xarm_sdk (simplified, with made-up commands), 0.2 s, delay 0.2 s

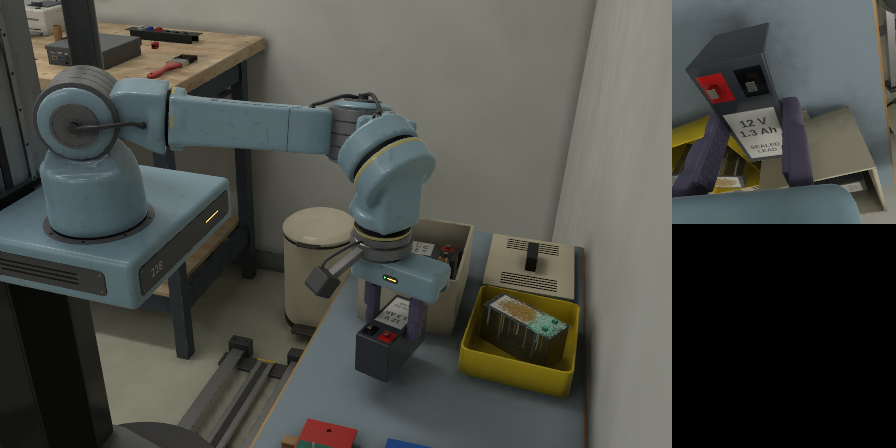R 549 -155 78, -1 0 -100, -97 26 1, 42. Camera 693 -795 544, -26 84 -47, 95 30 1
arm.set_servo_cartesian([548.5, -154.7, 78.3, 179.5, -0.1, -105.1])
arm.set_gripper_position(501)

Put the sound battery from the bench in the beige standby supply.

arm.set_servo_cartesian([549.5, -152.1, 114.9, 180.0, -0.2, -102.6])
arm.set_gripper_position(390)
